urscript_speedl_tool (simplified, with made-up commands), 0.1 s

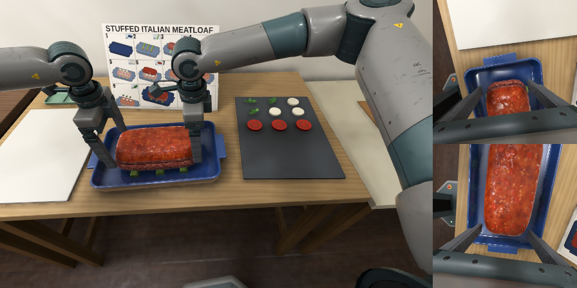R -57 472 414, 0 100 0, -7 0 100, 128. L -296 472 394, 0 100 0, -7 0 100, 128. Base. Head -9 49. Camera 545, 0 76 65, 100 0 0

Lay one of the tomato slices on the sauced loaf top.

right: speedl(in_tool([-0.002, 0.004, -0.004, 0.03, -0.03, -0.03]), a=5)
right: rq_move(0)
left: speedl(in_tool([0.012, -0.002, -0.012, 0.00, 0.00, 0.00]), a=5)
left: rq_move(1)
set_base([0.000, 0.000, 0.00])
set_head([0.00, 0.00])
